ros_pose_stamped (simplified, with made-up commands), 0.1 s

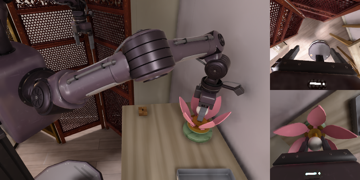R 450 -542 103, -2 7 -100, -97 -25 0, 41. L 479 146 237, 0 0 -100, 0 -100 0, 110. Base. Camera -110 -655 577, 65 51 -57, 60 -80 -3
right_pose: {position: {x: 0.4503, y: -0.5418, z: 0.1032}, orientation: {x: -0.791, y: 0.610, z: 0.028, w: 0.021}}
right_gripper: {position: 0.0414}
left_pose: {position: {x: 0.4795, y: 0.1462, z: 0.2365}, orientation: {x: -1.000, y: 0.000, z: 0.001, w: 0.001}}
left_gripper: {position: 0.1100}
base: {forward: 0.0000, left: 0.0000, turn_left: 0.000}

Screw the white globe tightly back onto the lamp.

right_pose: {position: {x: 0.4503, y: -0.5420, z: 0.1029}, orientation: {x: -0.789, y: 0.613, z: 0.029, w: 0.021}}
right_gripper: {position: 0.0564}
left_pose: {position: {x: 0.4795, y: 0.1462, z: 0.2365}, orientation: {x: -1.000, y: 0.000, z: 0.001, w: 0.000}}
base: {forward: -0.0002, left: -0.0001, turn_left: -0.001}
